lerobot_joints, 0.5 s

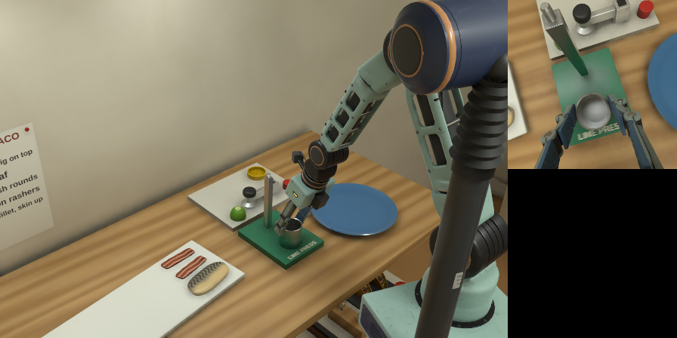R joints -21 24 -1 130 5 4 -5, 467 160 80, 35 13 -93, 35 -93 1, 56. Torso joints 407. Base. Camera -643 655 1025, 79 -28 -54, -33 -94 1
{"j1.pos": -21.1, "j2.pos": 23.5, "j3.pos": -1.1, "j4.pos": 130.2, "j5.pos": 4.7, "j6.pos": 4.3, "j7.pos": -5.3, "grip.pos": 41, "t1.pos": 407.4, "forward.pos": 0.0, "left.pos": 0.0, "turn_left.pos": 0.0}

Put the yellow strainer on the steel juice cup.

{"j1.pos": -21.0, "j2.pos": 23.8, "j3.pos": -1.0, "j4.pos": 130.3, "j5.pos": 4.7, "j6.pos": 4.0, "j7.pos": -5.3, "grip.pos": 55, "t1.pos": 407.2, "forward.pos": 0.0, "left.pos": 0.0, "turn_left.pos": 0.0}
